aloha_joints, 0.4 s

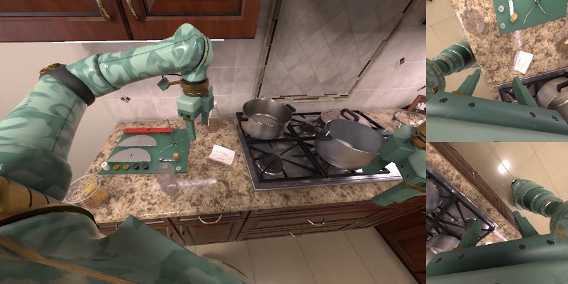R joints 101 52 -85 115 141 -122 16, 397 -225 310, 1 0 -100, -100 0 -1, 70. L joints 96 50 -78 115 143 -127 20, 398 221 311, 0 0 -100, 100 -1 0, 70. Torso joints 466. Base. Head 25 45. Camera 103 35 596, 64 30 -71, 42 -91 0
[1.671, 0.880, -1.367, 2.002, 2.503, -2.224, 0.350, 0.64, 1.758, 0.909, -1.478, 2.015, 2.467, -2.121, 0.285, 0.64, 0.466, 0.000, 0.000, 0.000, 0.435, 0.785]

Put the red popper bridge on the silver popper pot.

[1.670, 0.878, -1.367, 1.999, 2.503, -2.225, 0.349, 0.64, 1.757, 0.908, -1.478, 2.012, 2.467, -2.121, 0.283, 0.64, 0.466, -0.021, 0.078, -0.044, 0.435, 0.784]
